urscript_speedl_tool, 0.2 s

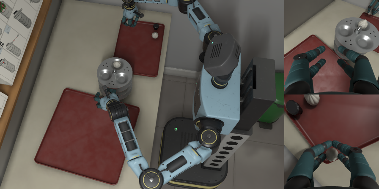R -18 1574 1219, 7 100 -5, -61 1 -80, 0, tips 19 -6 131, 19 7 130, -19 23 131, -19 -21 131. L -137 1439 692, -33 67 66, 89 0 45, 28, tips 19 22 131, 19 -22 131, -19 -23 131, -19 23 131. Base. Camera 2390, 2 90 44, 100 -3 0

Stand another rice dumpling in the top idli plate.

speedl(in_tool([0.143, 0.204, -0.121, 0.02, 0.01, -0.28]), a=5) # right
rq_move(255) # right
set_thumb([0.000, 0.000, 0.000]) # right
set_index([0.000, 0.000, 0.000]) # right
set_middle([0.000, 0.000, 0.000]) # right
set_ring([0.000, 0.000, 0.000]) # right
speedl(in_tool([0.000, 0.000, 0.000, 0.00, 0.00, 0.00]), a=5) # left
rq_move(191) # left
set_thumb([0.000, 0.000, 0.000]) # left
set_index([0.000, 0.000, 0.000]) # left
set_middle([0.000, 0.000, 0.000]) # left
set_ring([0.000, 0.000, 0.000]) # left
set_base([0.000, 0.000, 0.00])
